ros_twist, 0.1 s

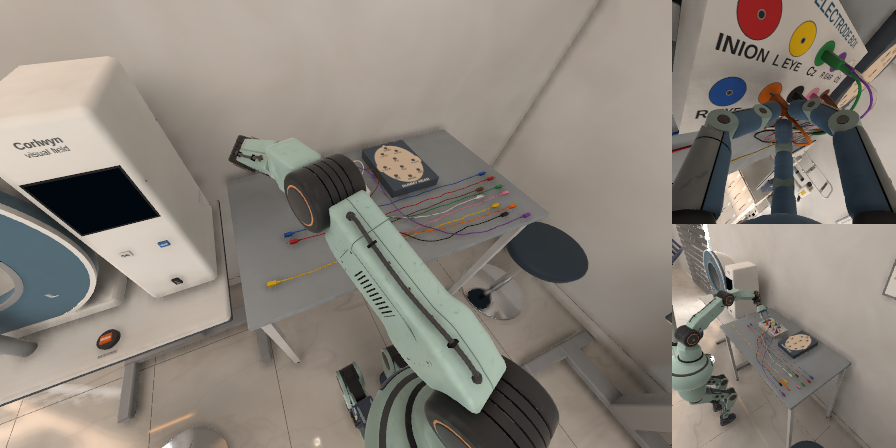R 609 32 79, -2 -69 -73, 1 -73 69, 10, tips 0 -12 146, 12 7 147, -11 6 147. Base. Head -22 52. Camera 46 182 629, 57 -23 -79, -37 -93 0

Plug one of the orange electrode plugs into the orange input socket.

twist: {linear: {x: 0.000, y: 0.000, z: 0.000}, angular: {x: 0.00, y: 0.00, z: 0.00}}
gripper: {position: 0.001}
thumb: {thumb_x: 0.000, thumb_y: 0.010, thumb_z: 0.000}
index: {index_x: 0.000, index_y: 0.000, index_z: 0.000}
middle: {middle_x: 0.012, middle_y: -0.016, middle_z: 0.000}
cmd_vel: {linear: {x: 0.000, y: 0.000}, angular: {z: 0.00}}
head: {pan: 0.00, tilt: 0.00}
